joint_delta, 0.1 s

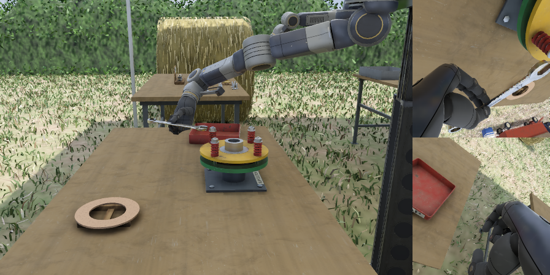R joints 92 101 -88 114 92 -51 15, 433 -339 272, 0 0 -100, 98 18 0, 18, tips 17 24 107, 17 70 108, 6 44 74, -10 40 66, -21 39 59. L joints -6 75 -106 22 50 -92 -63, 632 252 149, 17 98 1, 0 -1 100, 2, tips 14 -38 124, 21 -54 125, 5 -55 125, -10 -37 59, -21 -37 54. Torso joints 641. Base. Camera 225 1288 424, 27 -92 -28, -96 -28 -1

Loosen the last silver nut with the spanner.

R501499499501498501501500t500500500m500500500r500500500l500500499 L532538473584523473512498t500494499i500506498m499501500r500501501l501500500 T501 B500500500
